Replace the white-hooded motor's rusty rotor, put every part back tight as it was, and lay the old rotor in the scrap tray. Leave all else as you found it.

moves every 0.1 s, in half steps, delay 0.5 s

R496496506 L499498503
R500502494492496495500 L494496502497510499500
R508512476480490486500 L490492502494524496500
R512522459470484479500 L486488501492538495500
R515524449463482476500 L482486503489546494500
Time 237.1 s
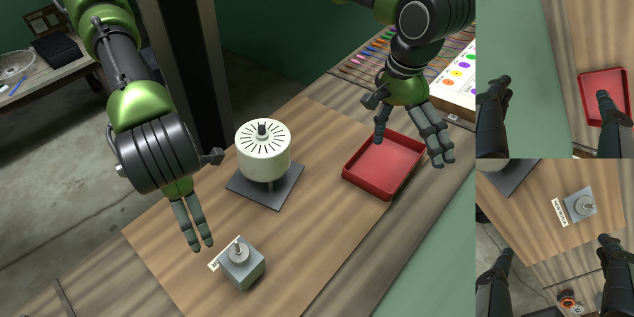C548 R466613320500600500539500408126t500425646i512574647m488574647e438527377 L569608343519588456466548581126t500575645i512426647m488426647e530546434

R515518451460478475500 L478486504488550492500
R513508461460474475500 L477486507490552491500
R509496473461470477500 L476486509492552490500
R506488483462468478500 L475484512492552490500
R505480496463466482500 L472484515494552490500
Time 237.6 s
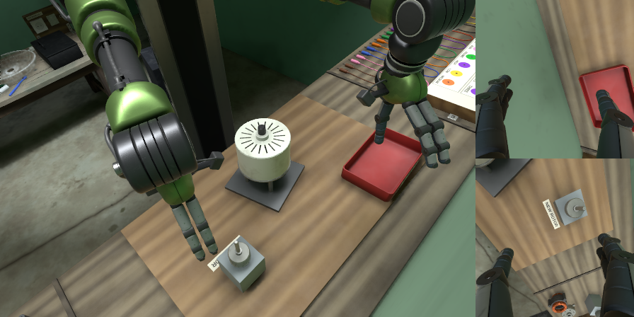C548 R467616315507599491543488411126t500425646i512574647m488574647e436531379 L567608343514586451477551583126t500575645i512426647m488426647e529547435

R505472509466464483500 L470486518494552490500
R504466520464462486500 L469486521495552487500
R502460532466460490500 L468486523497552486500
R498456539467458492500 L467486526497552486500
R498452544468456495500 L466486528499550487500
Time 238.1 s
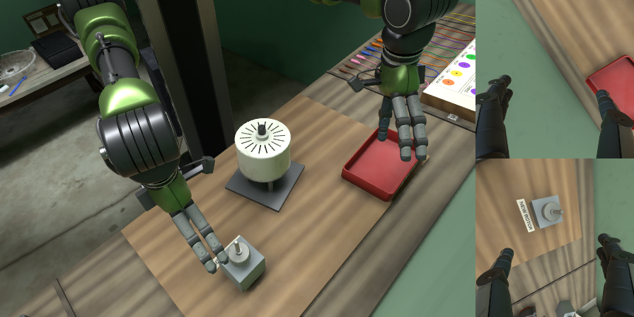C548 R470617307527591469554459427126t500425646i512574647m488574647e431544389 L562605344500582443510556582126t500575645i512426647m488426647e527552441

R495452549471456496500 L465486531499550486500
R493452554472456500500 L466486533501550485500
R491452559473454502500 L464486533501552485500
R490452562474454506500 L464488535502550484500
R488454563475454508500 L463486536502550484500
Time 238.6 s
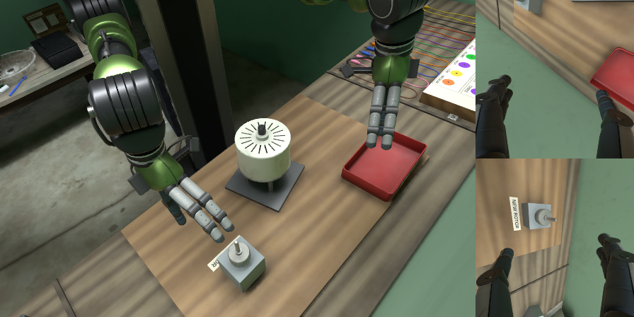C548 R471609311544580459566440455126t500425646i512574647m488574647e424556404 L556602347487581443542556571126t500575645i512426647m488426647e524556446

R489456565476454511500 L463488538504550483500
R487462565477454513500 L461486539504550483500
R487464567478454515500 L462488540506550483500
R487470567481454518500 L462488540506550483500
R487472567482454520500 L463488542506550483500
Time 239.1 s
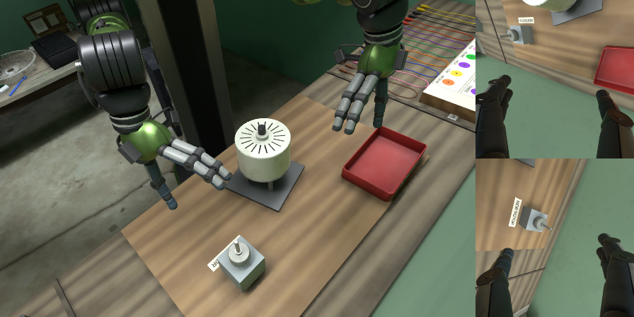C548 R470600322556573460575435489126t500425646i512574647m488574647e418564418 L549600354477584450569550552126t500575645i512426647m488426647e520560452

R486474563485454521500 L463486542505550481500
R485478562485454523500 L463486542505548481500
R485482560486454525500 L463486542507548480500
R484486558489454526500 L463486542507548480500
R483488556489456528500 L465484542509548479500
